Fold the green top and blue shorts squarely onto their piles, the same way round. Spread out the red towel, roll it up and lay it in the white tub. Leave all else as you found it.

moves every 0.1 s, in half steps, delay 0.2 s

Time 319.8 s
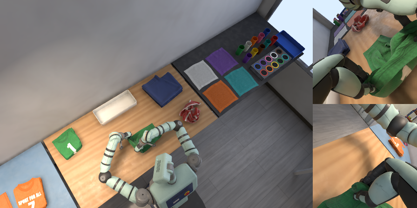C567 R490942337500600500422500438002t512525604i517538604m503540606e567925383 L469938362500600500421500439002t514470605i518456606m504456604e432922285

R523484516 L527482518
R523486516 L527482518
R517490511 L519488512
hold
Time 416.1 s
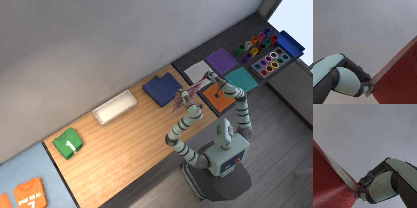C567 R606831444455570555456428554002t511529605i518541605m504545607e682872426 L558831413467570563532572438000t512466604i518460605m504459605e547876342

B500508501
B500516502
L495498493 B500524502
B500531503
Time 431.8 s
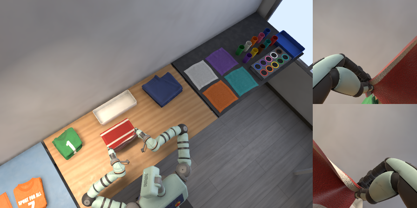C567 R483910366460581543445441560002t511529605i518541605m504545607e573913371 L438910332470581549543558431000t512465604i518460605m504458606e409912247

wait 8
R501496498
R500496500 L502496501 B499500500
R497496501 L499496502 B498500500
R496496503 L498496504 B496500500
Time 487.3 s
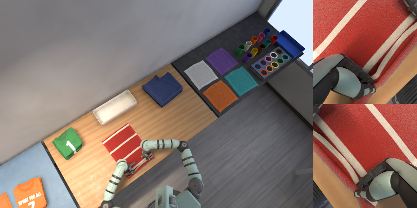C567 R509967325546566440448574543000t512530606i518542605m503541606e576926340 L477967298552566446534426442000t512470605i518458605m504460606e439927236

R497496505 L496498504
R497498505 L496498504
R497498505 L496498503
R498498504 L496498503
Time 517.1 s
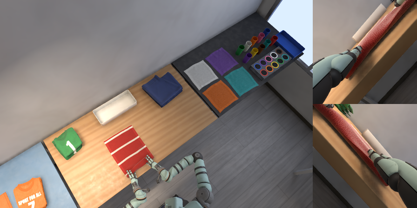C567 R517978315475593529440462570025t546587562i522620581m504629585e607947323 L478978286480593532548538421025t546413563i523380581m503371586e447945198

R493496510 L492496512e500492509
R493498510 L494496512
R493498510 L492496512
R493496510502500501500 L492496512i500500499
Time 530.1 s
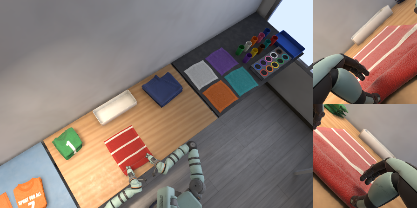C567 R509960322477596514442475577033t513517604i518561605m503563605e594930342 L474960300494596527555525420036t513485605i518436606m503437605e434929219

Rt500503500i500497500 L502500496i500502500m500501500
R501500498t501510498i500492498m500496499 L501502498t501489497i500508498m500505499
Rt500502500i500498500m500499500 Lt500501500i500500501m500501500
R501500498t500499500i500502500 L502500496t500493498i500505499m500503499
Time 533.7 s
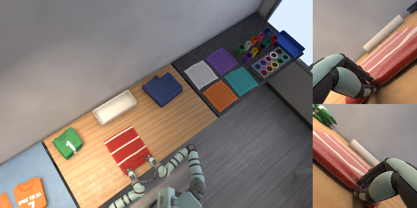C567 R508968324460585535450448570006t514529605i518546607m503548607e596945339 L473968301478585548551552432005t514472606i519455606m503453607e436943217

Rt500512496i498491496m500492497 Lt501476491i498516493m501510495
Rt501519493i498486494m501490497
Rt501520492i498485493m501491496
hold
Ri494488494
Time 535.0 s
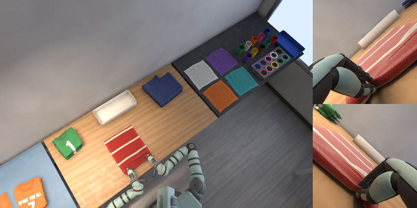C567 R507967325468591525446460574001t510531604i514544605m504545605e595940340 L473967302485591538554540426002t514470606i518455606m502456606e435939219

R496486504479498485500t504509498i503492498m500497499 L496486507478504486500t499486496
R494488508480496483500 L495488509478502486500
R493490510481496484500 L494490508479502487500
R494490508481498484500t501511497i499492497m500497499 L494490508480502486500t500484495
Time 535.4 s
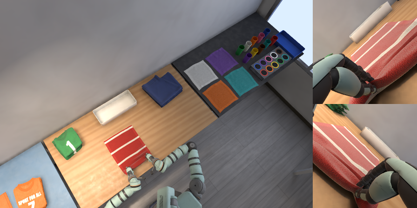C567 R506964326479597511441478577001t512530605i518543606m503543605e594933341 L472964303496597524555522420002t514471606i519457606m503457606e435932220

R494488508480498486500 L494488508479502485500
R494490508479498485500t501512496 L495488506479504485500
R494490508480498483500 L496490507479504487500
R494492508481496484500i498492497m500497499 L495494509478502486500
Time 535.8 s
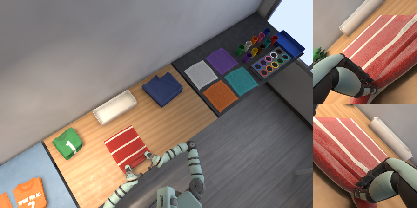C567 R505963328491599496437497578001t512529605i519542606m503542605e592929342 L471962305507599507555502417002t513472606i518457606m503458606e435928223

R493496510479496485500 L493496510479502485500
R493500510479498485500 L493498510479502485500
R493500510480498483500 L494500508478502486500
R494500508480498483500 L494500508478504486500
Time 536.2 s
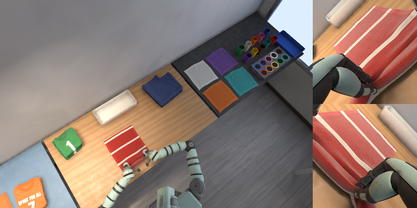C567 R503962330504598480437518575000t512529605i518542605m503541605e588926341 L470961306518598491553482417002t513472606i518458606m503458606e437925226

R494500508480498483500 L495500509477504484500
R493500510480496483500 L494500508477502484500
R493502510480496483500 L494500508478502486500
R494504508480498483500 L494504508478502486500
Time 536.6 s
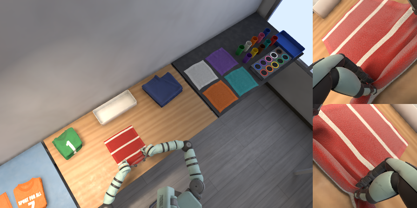C567 R502962331517592464439538569000t512528605i518542605m503541604e583925341 L469962308529592473547461421002t513472606i518458605m503458606e439923232

R496508507481498484500 L494508508480502486500
R496508507480498486500 L496510507480504486500
R494510508480498486500 L497510505479504487500
R495512506480496486500 L495510506479502487500
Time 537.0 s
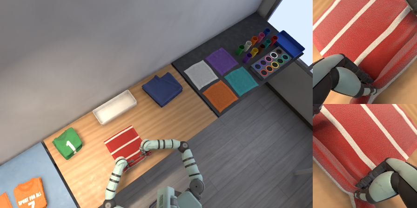C567 R501963333529582451444557560000t512528605i518541605m503541604e576924339 L467963310539582457540443428002t513472606i518458605m503458606e443922239

R495510506480496486500 L495510506480502486500
R497508505486498488500 L498508504486502488500
R500502500494500495500 L500502500494502495500
hold
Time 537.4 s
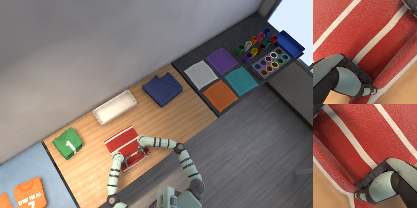C567 R499966335539569439450572549000t512528605i518541605m503541604e567924336 L466966311546569444532428438002t513472606i518458605m503458606e450923246

hold
hold
hold
R504492497512500508500m501499500 L502492496511498510500t500484495i499508497
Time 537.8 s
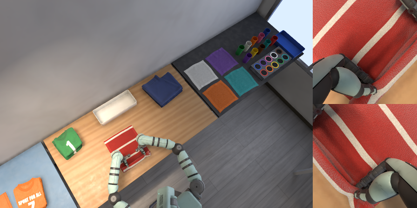C567 R499966335541566437452574547000t512528605i518541605m503540604e565924335 L466966312547566442529426439002t513472606i518458605m503458606e451923248

R504486497523502516500t501507498i500501500m500505501 L503486495522496518500t500491497i500501500m501497500
R503484499528504521500t501497499i500514502m500514501 L503484495528496521500t500502498i501487501m500487500
R502488501527504522500t501490499i500518500m500514500 L498488499529496519500t499509498i500483500m500483500
R498492504527504522500t501489499i500519499m500515500 L496492503529496519500t499511499i500483499m500486499
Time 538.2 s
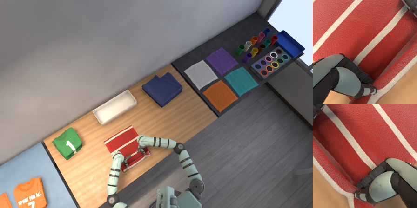C567 R499966335537574443448567553001t512528605i518542605m504542605e570924337 L466965312543574448535433434002t513472606i517458605m503458606e448922244

R497492505528504521500t500492500i500512498 L498492504529496519500m500491500
R498490504527504522500i500506499 L497492501529496519500t500504500i500496500
R499490502527504522500i500501500 L497490501529496519500m500499500
R500490500527502522500 L499490502529498519500
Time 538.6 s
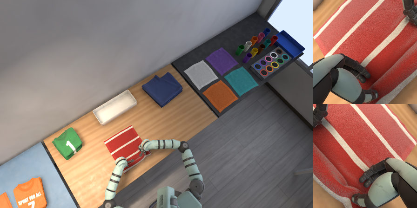C567 R498964337521589460440544567028t513519604i518560605m503559605e578925339 L465964313532589467546456423029t512481604i518440605m503441605e442923237

R500490500527502522500 L500490500529498519500
R501488498528504521500 L501488498529496517500
R504486497528504521500 L502486496529496517500
R504484496525504522500 L503484495529496519500
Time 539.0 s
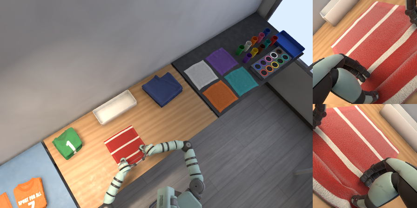C567 R497963338504598479436519575031t512518604i518561605m503561605e584926341 L464963314518598489552481417031t512482604i518439606m503439605e439924231

R505482494523504521500 L504482493527496518500
R507486490518502513500 L507484490519498512500
R511488488512500508500 L510488485512500508500
R512488486508500506500 L510490485508500506500
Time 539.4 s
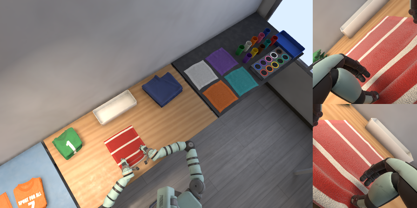C567 R497960338488599499438493578031t512518604i518561605m503561605e589928341 L464960314505599511556507417031t512483604i518439606m503439605e436926226

R510488485506502505500 L512490486506498505500
R509490487506502505500 L513490484507498504500
R511490488506500505500 L510490485507500504500
R507492490 L507492490505500503500
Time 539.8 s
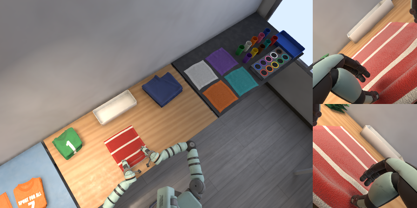C567 R499958336481598507439483578031t512518604i518561605m503561605e592928342 L466958311499598519556517419031t512483604i518439606m503439605e435926223

R503496495502500501500
R501498498
hold
hold
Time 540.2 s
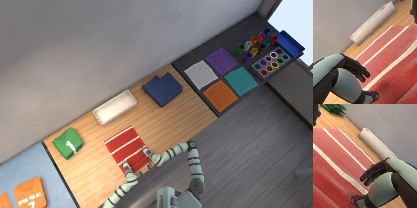C567 R500957334479597510440480577031t512518604i518561605m503561605e592928342 L467957310497597523556520420031t512483604i518439606m503439605e435926222

L501496498
hold
hold
hold
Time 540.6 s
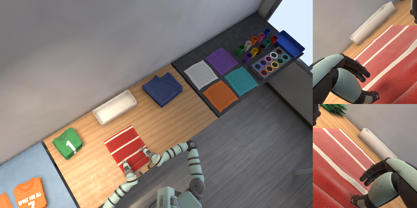C567 R500957334479597510440480577031t512518604i518561605m503561605e592928342 L467957310497597523556520419031t512483604i518439606m503439605e435926222

R508502488t500502500i500498500m500499500 L508502488499500502500t500498500i500502500m500501500
R514506480t501504500 L515506479t500496499i500504499
R518506478502502501500t500502500 L518506473502500501500t500498500i500501500
R516506477m500499500 L520508474502500501500
R516506477502500501500t500499500 L519508476i500499500
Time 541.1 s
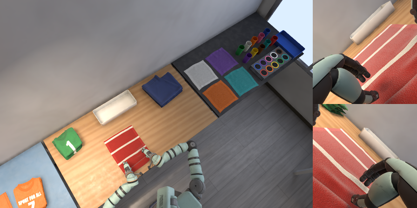C567 R502958333479597510440480577028t513519604i518559605m503560605e593928342 L468958308497597522556520419028t513481604i518441605m503440605e435926222

R516506477 L517506475502500501500
R516506477502500501500 L517506475
R516506477 L517508475
R516506477 L517508475501500503500
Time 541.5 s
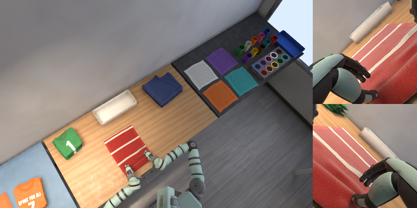C567 R506960327478597511440478577027t513520604i518559605m503559605e594929342 L473960302496597524555522420027t513480604i518441605m503440605e434928220

R516508477500500500500 L519508476
R510510485 L513508484
R503510495 L504508496
R501510498 L501510498
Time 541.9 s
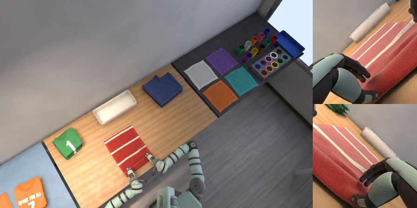C567 R509962323478597512441477577027t513519604i518559605m503559605e594930342 L476963297495597525555524420027t513480604i518441605m503440605e434929219

R501510498 L501510498
R501510498 L501510498
R503510499 L501510498
R501510498 L501510498
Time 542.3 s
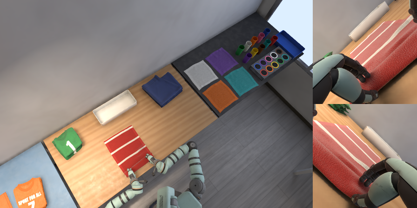C567 R509965323478597512440477577027t513519604i518559605m503559605e594932341 L476965297495597525555523420027t513480604i518441605m503440605e434931219

R501508498 L503510499
R501504498
hold
hold
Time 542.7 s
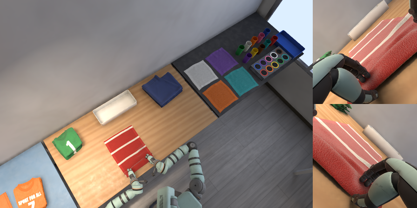C567 R509968323478597512440477577027t513520604i518559605m503559605e595934341 L476968297495597525555523420027t513480604i518441605m503441605e434933219

R500502500504502504500t500502500i500497500m500498500 L499502502504500502500t500497500i500502500m500502500
R499504502508502506500t500504500i500495500m500496500 L498502504509498505500t500495500i500504500m500504500
R498504504510502507500t500504500i500495500m500496500 L498502504511498505500i500504500m500504500
R498504504512502511500t500503500i500495500m500495500 L498502504512498506500t500496500i500504500m500504501
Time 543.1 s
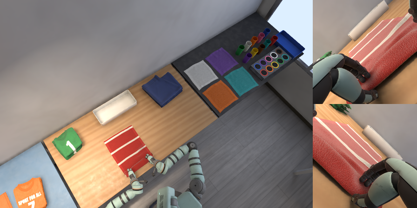C567 R509968323477596513441475577026t513520604i518558605m503559605e595935341 L476968297494596526555525420026t513480604i518442605m503442605e434933218

R496502503516502513500t500503500i500494500m500495500 L498502504515498510500t500496500i500504500m500504501
R496504503518502513500i500494499m500495500 L498502504518498513500t500496500i500504500m500504501
R498504504520502517500t499502500i500494499m500495500 L498502504521498515500t500496500i500504500m500504500
R499504502522504518500t499502501i500494500m500495500 L498502504524496514500t500495500i500505500m500505500
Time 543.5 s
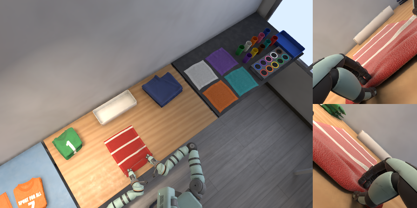C567 R508968324470593523444464575016t513525604i518553606m503554605e595938341 L475968298488593535554536424015t513475604i518447605m503447605e435937218

R499504502514502512500m500495500 L501504503515498510500t500495500i500506500m500505500
Rt499502501i500494500m500494500 Lt499500500i500507500m500505500
Rt499498500i500492499m500494499 L499502502502500501500i500503499m500506500
Ri500491498m500493499 Lm500507499
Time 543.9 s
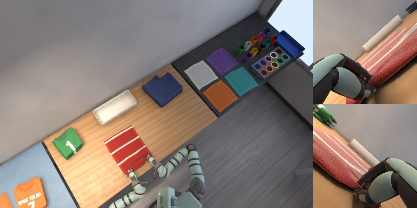C567 R508968324460585535450448570008t514528604i518548606m503550606e595944339 L475968299479585548551551431010t513472605i518448607m503451606e436943218

Rt499502499i500495498m500497498 Lm500508499
R500504500t500510498i499492497m500495497 L500502500t500499499i500503499m501504498
Rt501517495i498488495m501493496 Lt500492498i499508498m501505497
Rt501521493i498486494m501491496 Lt501484495i499512496m501507495
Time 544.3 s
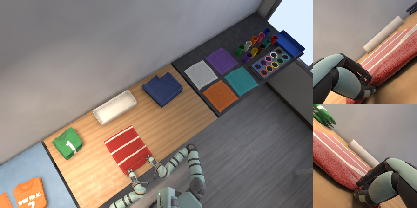C567 R507968325460585535451448569006t514527604i519545606m503547607e595944339 L475968299478585549551552432007t513472605i518451606m503454607e436943217

Rt501521492i498486494 Lt502480493i499513495m501509495
R499504502499500497500 L500498500498500499500
R498498504493500492500t502522492m500491496 L499492502489500495500i499512495e496478504
R496492504486498488500 L497488505483502489500m500509496e495466506
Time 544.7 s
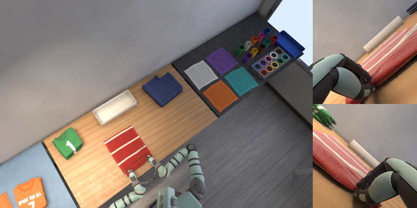C567 R507968325460585535451448569004t513528605i518543606m504546606e595944339 L475969299478585549551552432003t513469604i518454605m504454606e436943218

R495488506483498485500 L496484507482502487500t501485494i499510496m499508496e493464505
R497484505481498484500t502524491m501491496 L497482505480502486500t500491497i499507498m499505498
R497482505482498487500t502525491 L498480504479502487500t500492497i499505498
R496482504482498487500t501522492i496492496 L498480504479502487500i499506498
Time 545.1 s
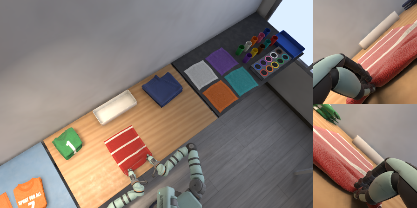C567 R507967326468591525445461574003t513526605i521539604m503545606e594938341 L474967300486591538554539426002t514469604i519454605m504456606e434935219

R495484506480498483500t501517495i496495498m500494498 L494482508478504486500
R492482512477496479500t501515496i496496498m500495498 L492484512475504483500
R489482512475496478500t501515496 L491484513473502482500
R492484512474498480500t502516496i499494498m500495498 L491484513473504482500
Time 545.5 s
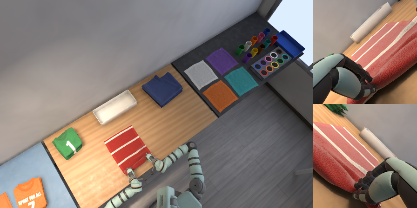C567 R506964327478597513441476577003t513526605i520539604m504544606e594933341 L473964301495597524555523420002t513470604i518455605m503457605e434930220

R492484512474498480500t502516496 L491482513473504482500
R492484512474496480500 L492484512473502482500
R490490511478496482500 L492490512475502483500
R490498511479498485500 L491496513479504485500
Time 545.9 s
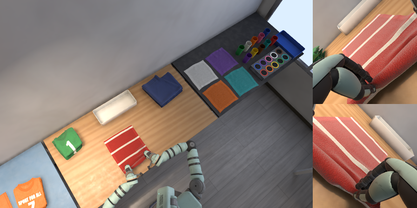C567 R504961329494600493437502578003t512526606i518540605m503544606e591927342 L472961304509599504555498416002t514470604i518455605m503457605e435924223

R492500512480498486500 L491500513479504487500
R492500512481498484500 L492502512479502487500
R492500512481498484500m501494497 L492500512479502487500
R492500512481498484500 L490500511480502486500
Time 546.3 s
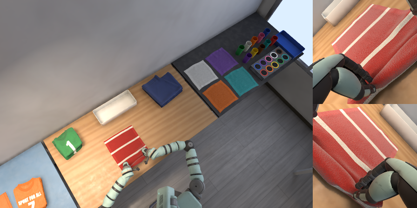C567 R502961331507597476437523574003t512527606i519540605m503544606e586925341 L470960306521597485551476417002t514470604i518455605m503458605e437922228

R492500512480498486500 L492500512479502485500
R492500512480498486500 L491500513479502487500
R492504512481496484500 L492504512479504487500
R492508512481496484500 L493510510480504486500
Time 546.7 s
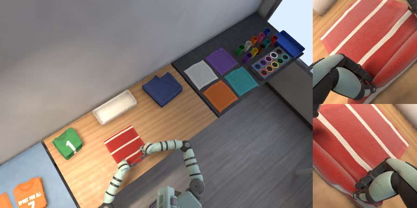C567 R500961334519590462440542568003t512527606i519540605m504544606e580923340 L468961309531590469546457422002t514470604i518455605m503458605e440921233

R493512510480498486500 L492510512480502486500
R493512510480498486500 L490510511479502487500
R495510511480498486500m500495498 L493512510479502487500t500490497m500504498
R495510511482498487500 L493512510479502487500
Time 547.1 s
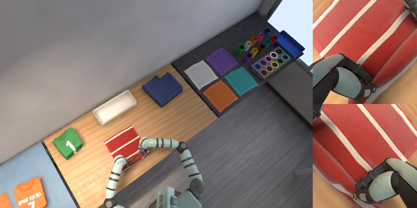C567 R498963336531580449445559559003t512527606i519540605m504544606e572923338 L466963311540580455539441429002t514470604i518455605m503458605e445921241

R494514508486498488500 L493512510485502490500
R495514506491498491500t502517495i498493497m500494497 L495514506490502493500t500488496i499508497m501504498
R499506502t501516495 Lt500486495i499509496
Lt500491498i499506498m501503499
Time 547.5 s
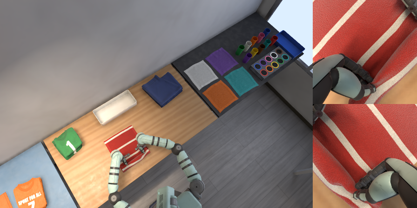C567 R497966339540568439451572548003t512527606i519540605m504544606e563924334 L464966314546568443531427439001t514470604i518454605m503458605e452922249

R504498497500500500500t502517495
Rt502519494i499491496 L502498496
Rt503520494i499490496m501494497 Lt500491497m500504498
Rt503522493i499489495m501493497 L501498498498500499500t500490497i500507497
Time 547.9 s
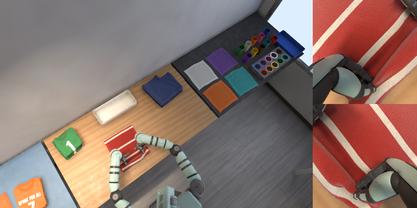C567 R497967339542566438452574547002t512527606i517540605m503543606e561925333 L464967314547566442530426440001t514470605i518454606m504458605e454923251

Rt503525491i498487494m501492496
Rt503526490
Ri499486493
R503494495506502505500t502522492i498491496m500495497 L502494496508500506500t499493498i499504499m500502499
